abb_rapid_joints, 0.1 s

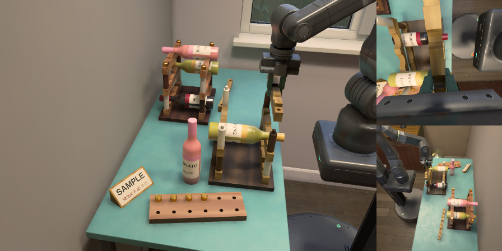R joints -20 6 113 -1 61 -73, 353 35 277, 0 -1 -100, -100 -5 0, 22. Torso joints 485. Base. Camera 452 985 757, 15 -82 -55, -98 -19 1
MoveAbsJ [-19.9,6.2,112.9,-0.6,60.9,-72.8], vmax, fine, tool0;
g_MoveTo 21.9;
Set_torso [485.3];
Set_base [0.0,0.0,0.0];

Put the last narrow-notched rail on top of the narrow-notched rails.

MoveAbsJ [-20.2,8.1,114.6,-0.5,57.4,-72.2], vmax, fine, tool0;
g_MoveTo 0.0;
Set_base [-0.1,0.2,0.0];
